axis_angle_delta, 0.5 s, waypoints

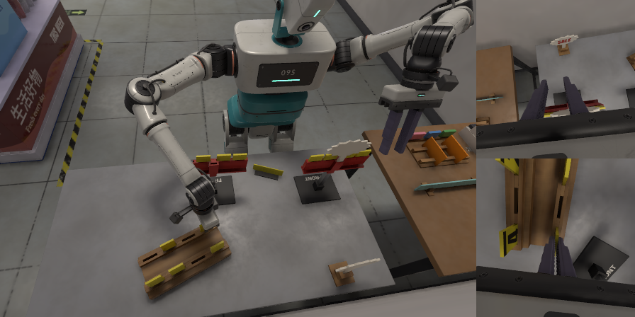R 519 -317 836, 0 0 -100, -93 -36 0, 5. L 489 199 1175, 42 0 -91, 0 -100 0, 35. Base. Camera 807 -293 1676, -54 13 -83, 14 99 6

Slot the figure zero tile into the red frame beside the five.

right position: -4.8 -1.1 14.0; rotation: -0.13 0.17 -0.98 7.0; gripper: 0.0
left position: 0.0 0.0 0.0
base: 0.0 0.0 0.0
